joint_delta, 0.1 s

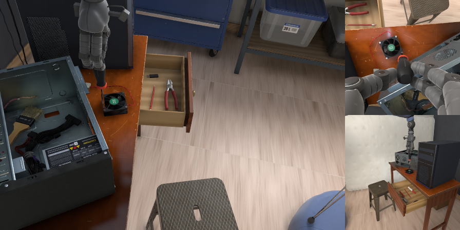R joints 111 62 -118 61 -85 14 40, 780 -803 917, 3 2 -100, 68 74 4, 22, tips 0 -20 173, 15 24 176, -15 25 177. Torso joints 600. Camera 1034 -144 1470, -42 -51 -75, -82 56 8

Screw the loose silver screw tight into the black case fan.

R484501506505505486741485t500528487i500475491m500474490
